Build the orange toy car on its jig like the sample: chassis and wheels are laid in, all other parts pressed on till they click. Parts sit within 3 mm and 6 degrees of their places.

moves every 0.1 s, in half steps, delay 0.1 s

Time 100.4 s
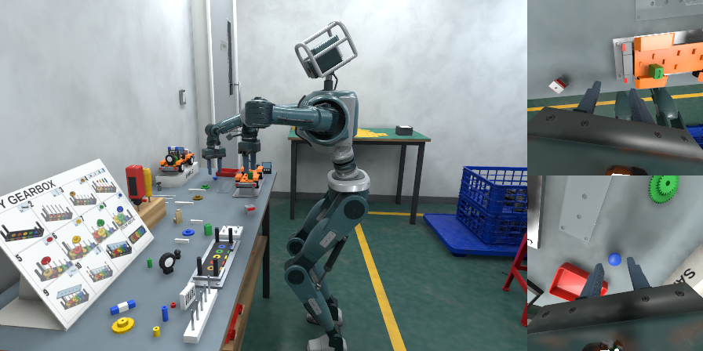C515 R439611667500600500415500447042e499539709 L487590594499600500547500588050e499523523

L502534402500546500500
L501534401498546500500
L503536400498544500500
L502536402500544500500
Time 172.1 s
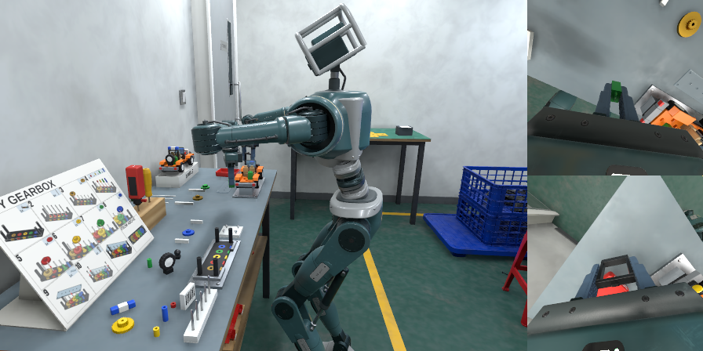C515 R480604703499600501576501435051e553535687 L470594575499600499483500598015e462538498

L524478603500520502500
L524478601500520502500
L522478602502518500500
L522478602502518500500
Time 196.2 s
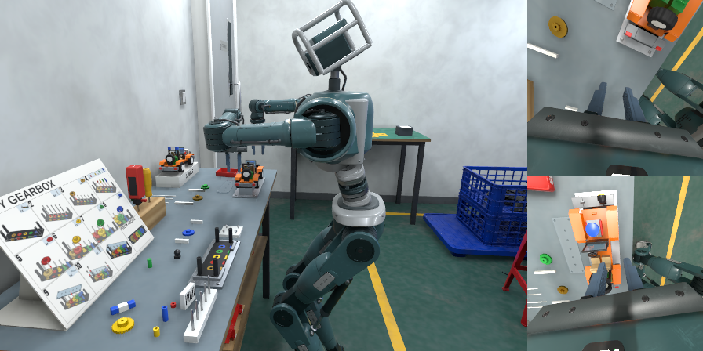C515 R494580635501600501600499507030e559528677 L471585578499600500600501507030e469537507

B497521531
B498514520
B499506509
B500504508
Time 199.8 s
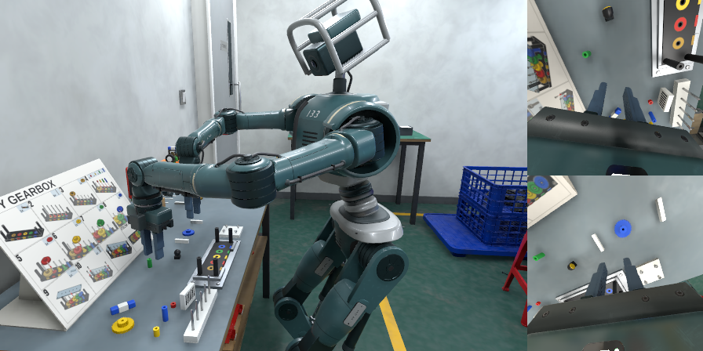C515 R447600498500600501531499595030e468535572 L433602439500600500584500445030e498542403

R479530402500466500500 L463528404500540502500
R478530406500470500500 L464526408500538502500
R480530414498472500500 L466526416498534500500
R488530443498480500500 L478528446498524500500
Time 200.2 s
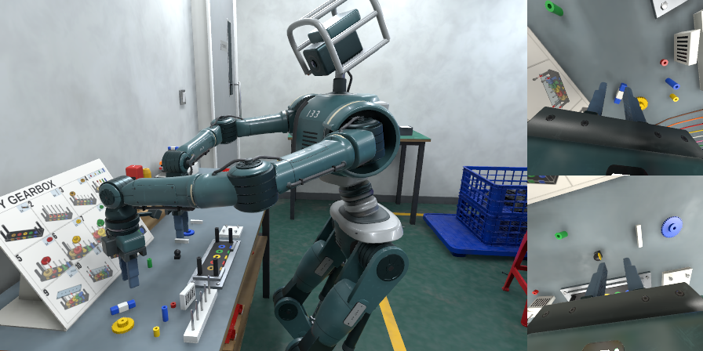C515 R442606478501600501508499600030e468539550 L426608420499600501566501424030e499544402

R493528471499490502500 L489528474498512500500
R496518491 L496516493
L498506499500502500500
R499500502500500500500 L500500500
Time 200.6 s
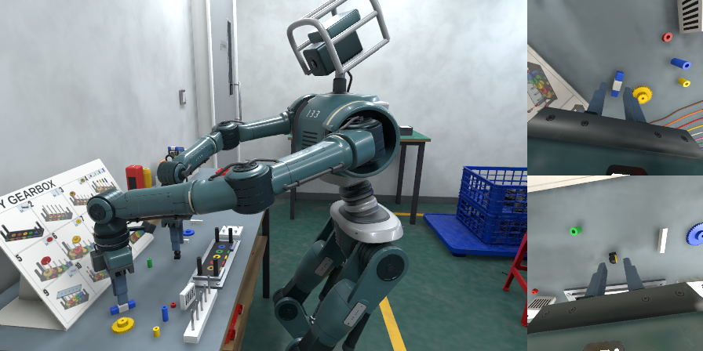C515 R441611472500600500501500600030e470543540 L423612414500600500559500419030e497546405

R500500502
R500500500
hold
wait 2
R501512498500502500500 L501514498
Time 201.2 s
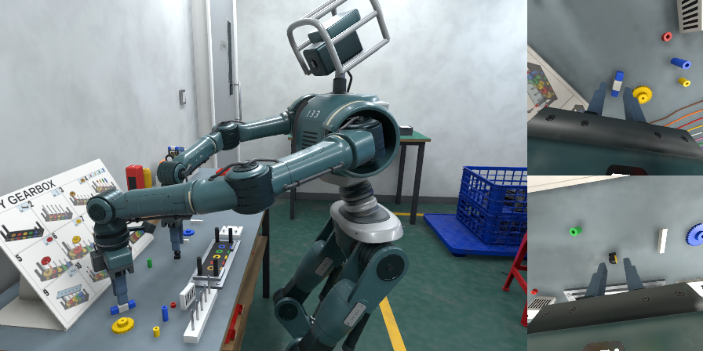C515 R441611472500600500501500600030e470543540 L423612414500600500559500419030e497546405

R502524493500504500500 L505528497
R500530494502504500500 L505532497
R500526498 L501524498500500502470
R500520500 L500514500
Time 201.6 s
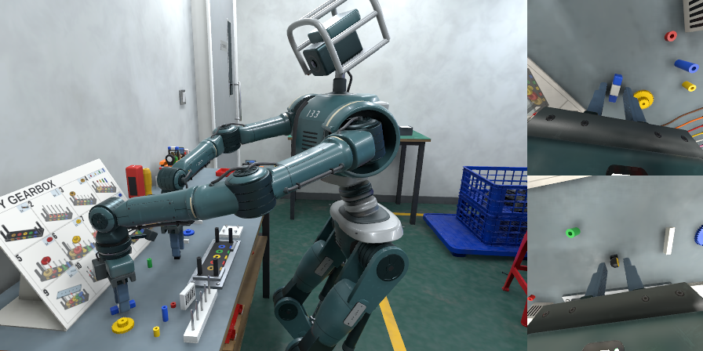C515 R441616471500600501503499600030e471545538 L424617413500600500559500419030e498548405

R500516502
R500510500
R500504500
hold
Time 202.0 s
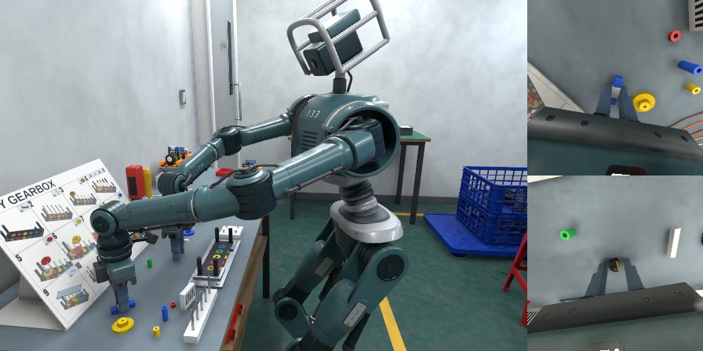C515 R441618471500600501503499600030e472547537 L424618413499600500559501419014e498549405

R500500500500500500470
hold
hold
hold
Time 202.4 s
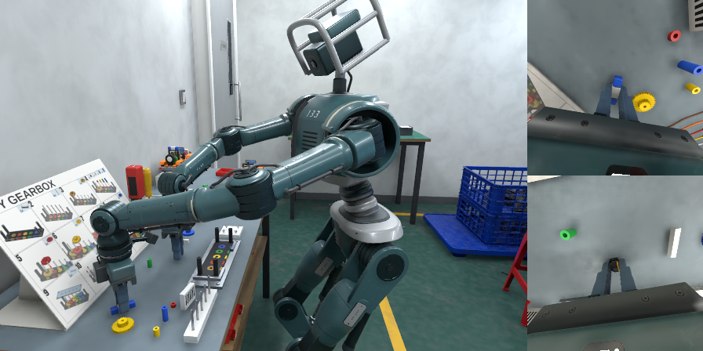C515 R441618471500600501503499600015e472547537 L424618413499600500559501419013e498549405

hold
hold
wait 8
R500476508 L501474506500496500500
R503452520 L507448519500488500500
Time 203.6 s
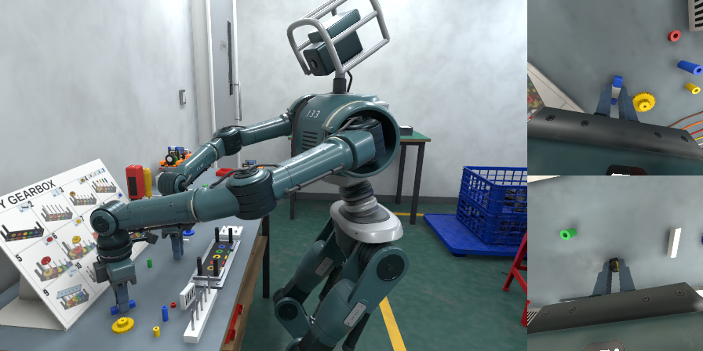C515 R441618471500600501503499600014e472547537 L424618414499600500559501419013e498549405

R507442550498498500500 L517442549500468500500
R512450579500496500500 L530454579500450498500
R513458598500494500500 L537464596500438498500
R516462603500494498500 L538466602501432498500
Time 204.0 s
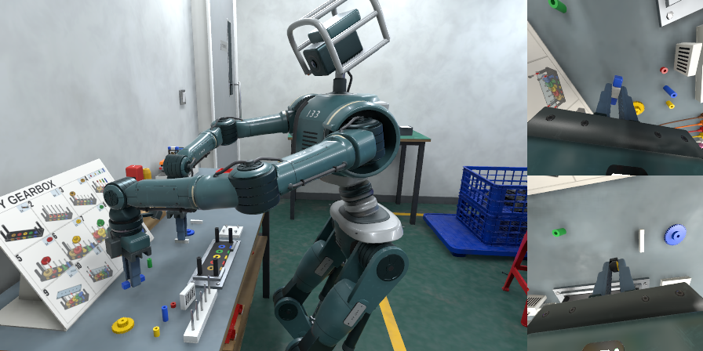C515 R443607483499600501501500600014e468541550 L428607426499600500578501437013e500544402

R516466603500494498500 L538470602502432500500
R516466605501494498500 L536470602502432500500
R516468605502494500500 L536470600501432498500
R515466606502494500500 L538470602501432498500
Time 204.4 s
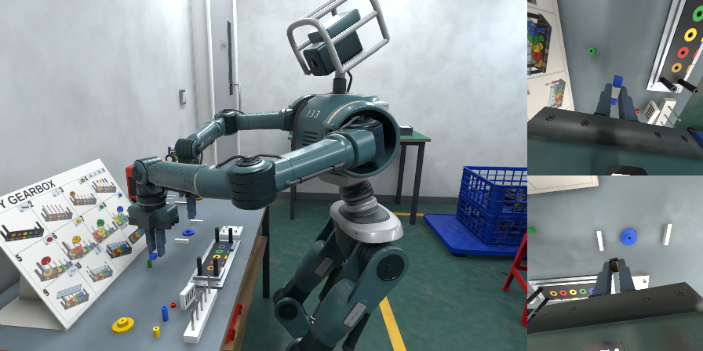C515 R446600505500600500497500600014e468535573 L436601447499600500598501481013e498543403

R515466606500494498500 L538470602500432500500
R514466604500494498500 L536470600500432500500
R514466604502494500500 L536470600501432498500
R516468603502494500500 L538470602501432498500
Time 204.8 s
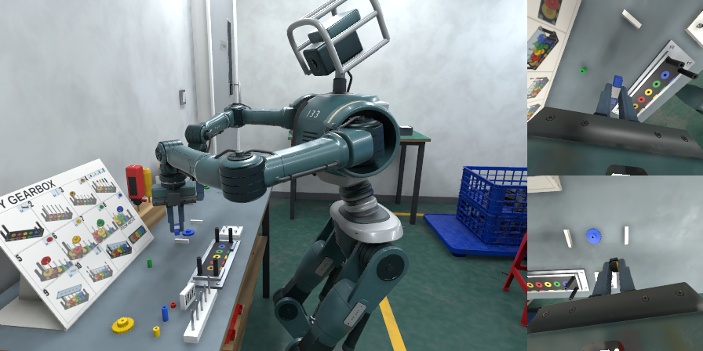C515 R449592527500600500493500600014e474531595 L444594468499600500595501530013e494542410

R516468601e559480584 L538470600500432500500
R514466602500496500500e563478577 L536470600500434500500
R514466602500494500500 L534472594500436500500
R516468601501494498500 L532476587500440500500
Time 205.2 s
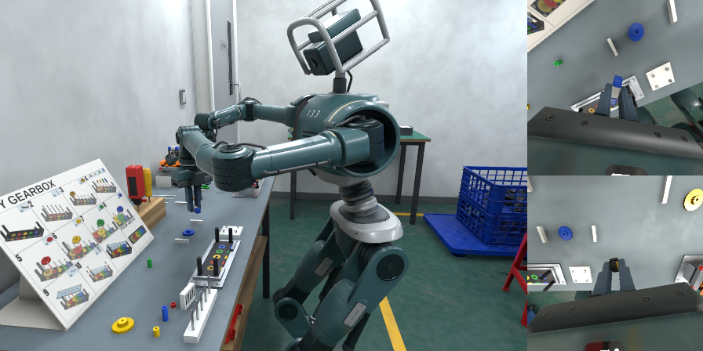C515 R452585549499600500489500599014e487527613 L452588489499600500571501571013e488540422

R515468597501494498500 L525492564500456500500
R513472590 L513510536502476500500
R510490563500496500500 L503514512502490500500
R505508536
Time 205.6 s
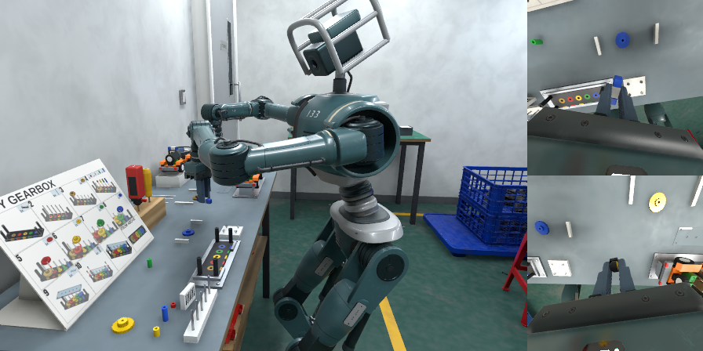C515 R455579568500600500486500599014e501527625 L456587501499600500549500587013e485540432

R502512514 L500500500
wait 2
R500500500
hold
B499496498
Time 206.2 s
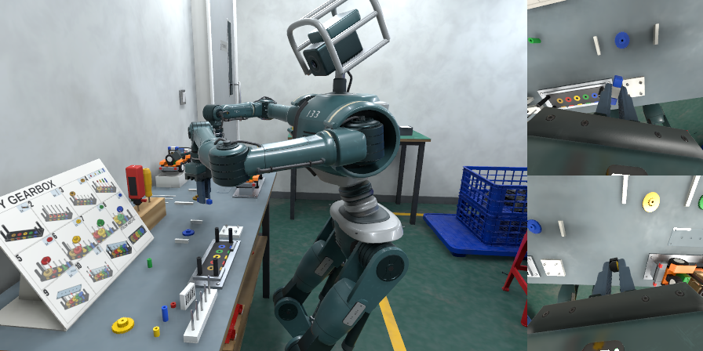C515 R456581571500600500485500599014e505528628 L456588501499600500549500587013e485541432

B498490494
B496483490
B495476486
B493471484
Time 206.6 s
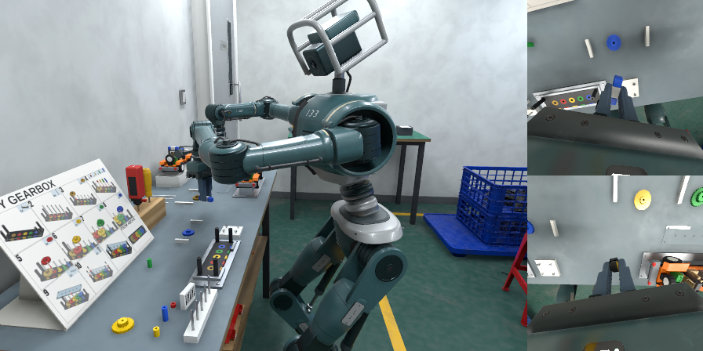C515 R457581578500600500487500599014e507528633 L456588508499600500551500586013e485541437

B492468482
B492466481
R500500500 B492465480
B492467480
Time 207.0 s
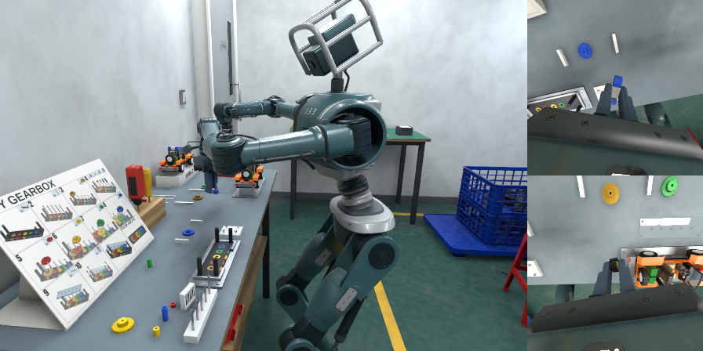C515 R463581598500600500492500600014e515528649 L458588528499600500555500583013e482541455

B493470482
B494474485
B496479488
B497486492
